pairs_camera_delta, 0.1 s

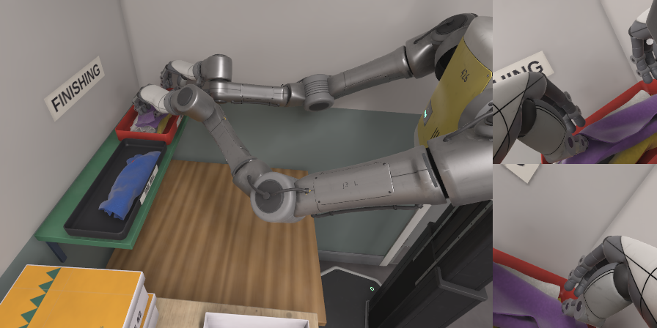R -275 -268 1002, -52 45 72, -72 -69 -9, 11, tips 16 37 134, 25 64 135, 6 65 135, -11 65 131. L -301 -168 886, -46 35 82, 75 65 15, 12, tips 16 -36 135, 25 -64 135, 7 -65 136, -11 -65 131. Base. Camera 885, 4 -75 -66

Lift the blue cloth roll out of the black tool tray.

R: position x=+0 y=-1 z=-3 rotation rx=-0.3 ry=+1.0 rz=-1.1 grip=+4 thumb thumb_x=-1 thumb_y=-2 thumb_z=+0 index index_x=+0 index_y=+2 index_z=+0 middle middle_x=+0 middle_y=+2 middle_z=+0 ring ring_x=+0 ring_y=+3 ring_z=+0 | L: position x=+4 y=-1 z=-1 rotation rx=-0.2 ry=+1.2 rz=-1.0 grip=+2 thumb thumb_x=+0 thumb_y=+1 thumb_z=+0 index index_x=+0 index_y=-1 index_z=+0 middle middle_x=+0 middle_y=-1 middle_z=+0 ring ring_x=+0 ring_y=-1 ring_z=+0
